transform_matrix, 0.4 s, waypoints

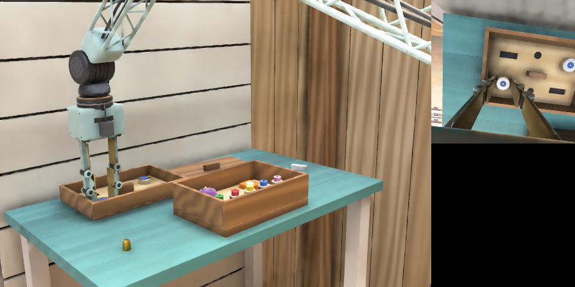R 754 -631 43, 0 0 -100, -76 -65 0, 46. Base. Camera 442 604 484, 1 -97 -24, -100 0 -2
matrix: 0.654 -0.757 0.000 0.754 -0.757 -0.654 -0.003 -0.631 0.002 0.002 -1.000 0.043; gripper: 0.046
base: 0.000 0.000 0.000

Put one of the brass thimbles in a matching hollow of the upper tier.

matrix: 0.654 -0.757 0.000 0.747 -0.757 -0.654 -0.003 -0.615 0.002 0.002 -1.000 0.080
